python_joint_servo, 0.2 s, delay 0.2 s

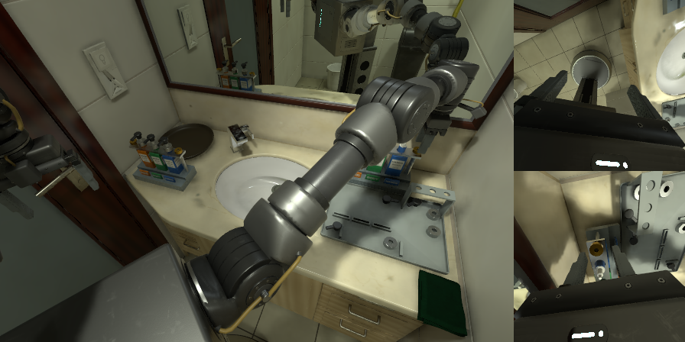R joints 169 63 99 41 13 75 -112, 136 -916 178, -1 0 -100, -62 79 0, 46. L joints 156 -3 -114 97 -49 62 -161, 386 -23 343, 0 0 -100, 0 -100 0, 110. Torso joints 611. Base. Camera -101 -212 690, 62 -33 -71, -54 -84 -9
right.servo_j([2.944, 1.104, 1.721, 0.715, 0.221, 1.307, -1.956])
right.gripper.move(0.046)
left.servo_j([2.715, -0.049, -1.992, 1.687, -0.854, 1.073, -2.813])
left.gripper.move(0.110)
torso.move(0.611)
base.move(0.000, 0.000, 0.000)

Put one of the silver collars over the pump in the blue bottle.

right.servo_j([2.946, 1.024, 1.533, 0.878, 0.610, 1.172, -1.709])
left.servo_j([2.715, -0.048, -1.993, 1.686, -0.854, 1.074, -2.815])
